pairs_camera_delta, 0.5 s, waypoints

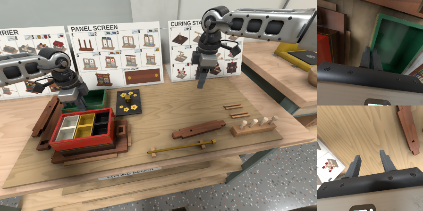R 161 -98 527, 0 69 72, -8 72 -69, 50. L -303 12 538, 0 69 72, -18 -71 68, 5. Base. Head -10 46. Camera 445, 0 -69 -72

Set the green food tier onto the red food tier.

R: position x=+0 y=+0 z=+0 grip=-1 | L: position x=+7 y=-38 z=-60 rotation rx=-0.3 ry=+0.7 rz=+0.0 grip=-5 | base forward=+0 left=+0 turn_left=+0.0 | head pan=-0.1 tilt=+0.0
